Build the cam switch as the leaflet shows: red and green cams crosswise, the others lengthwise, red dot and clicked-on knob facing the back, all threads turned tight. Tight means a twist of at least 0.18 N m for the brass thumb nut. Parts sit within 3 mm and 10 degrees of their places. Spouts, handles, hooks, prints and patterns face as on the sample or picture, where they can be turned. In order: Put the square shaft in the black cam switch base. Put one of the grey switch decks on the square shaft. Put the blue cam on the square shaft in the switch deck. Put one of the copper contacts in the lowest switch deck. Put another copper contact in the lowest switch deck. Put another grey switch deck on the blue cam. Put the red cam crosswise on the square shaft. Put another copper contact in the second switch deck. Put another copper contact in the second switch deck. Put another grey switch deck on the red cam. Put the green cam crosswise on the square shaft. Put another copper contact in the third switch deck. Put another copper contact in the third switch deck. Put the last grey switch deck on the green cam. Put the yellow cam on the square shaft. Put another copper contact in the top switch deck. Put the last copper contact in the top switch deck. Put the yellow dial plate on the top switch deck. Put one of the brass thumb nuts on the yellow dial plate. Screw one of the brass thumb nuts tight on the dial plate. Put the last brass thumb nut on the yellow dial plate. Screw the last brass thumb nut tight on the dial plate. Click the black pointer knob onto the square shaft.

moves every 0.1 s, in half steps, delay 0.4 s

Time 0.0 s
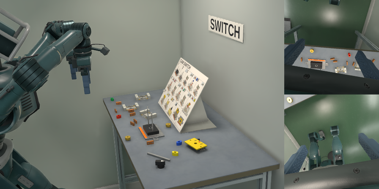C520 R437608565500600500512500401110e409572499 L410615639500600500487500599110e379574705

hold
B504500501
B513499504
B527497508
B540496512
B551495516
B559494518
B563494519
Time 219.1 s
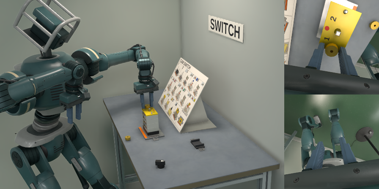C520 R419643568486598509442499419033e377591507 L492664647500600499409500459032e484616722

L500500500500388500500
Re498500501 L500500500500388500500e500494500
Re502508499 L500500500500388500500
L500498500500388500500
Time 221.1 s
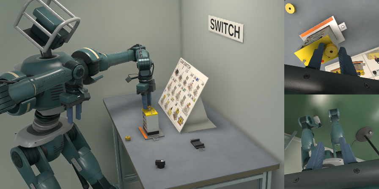C520 R419643568486598509442499418033e378592507 L492664647501600500535500594032e484615722

L500500500500388500500
L500500500500390500500
L500500500500402500500
L500500500498420501500
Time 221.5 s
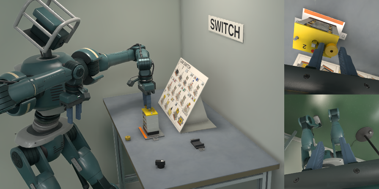C520 R419643568486598509442499418033e377592507 L492664647500600499458501591032e484615722

L500500500500450500500
L500500500500482500500
hold
L500500500500500500494
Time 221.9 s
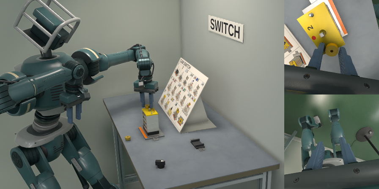C520 R419643568486599509442499419033e377592507 L492664647501600500408501538032e484615722

hold
L500500500500500500494
L500500500500502500494
hold
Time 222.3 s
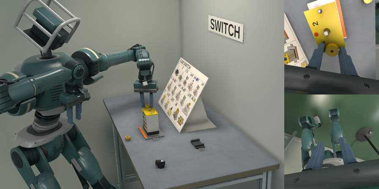C520 R419643568486598509442499419033e377592507 L492664647501600499403501525032e484615722

L500500500500500500494
L500500500500504500500
L500500500500530500500
L500500500500562500500e501494502
